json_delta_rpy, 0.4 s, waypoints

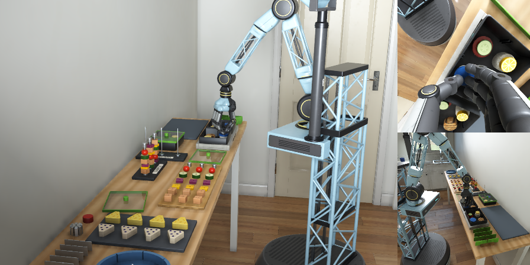R 489 157 953, 2 3 -100, 52 85 3, 2, tips 0 -13 176, 30 11 178, 0 12 179, -30 13 178. Base. Camera -1099 2315 1688, 61 -75 -27, -77 -63 0

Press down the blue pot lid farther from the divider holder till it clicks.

{"arm": {"position": {"x": 0.8, "y": 1.6, "z": 12.9}, "rotation": {"roll": 0.3, "pitch": -0.3, "yaw": 0.1}, "grip": 0.04, "thumb": {"thumb_x": 0.0, "thumb_y": -3.5, "thumb_z": -1.7}, "index": {"index_x": 0.0, "index_y": 1.0, "index_z": 0.0}, "middle": {"middle_x": 0.0, "middle_y": 0.9, "middle_z": -1.0}, "ring": {"ring_x": 0.0, "ring_y": -0.3, "ring_z": -0.2}}, "base": {"forward": 0.1, "left": 0.0, "turn_left": 0.0}}
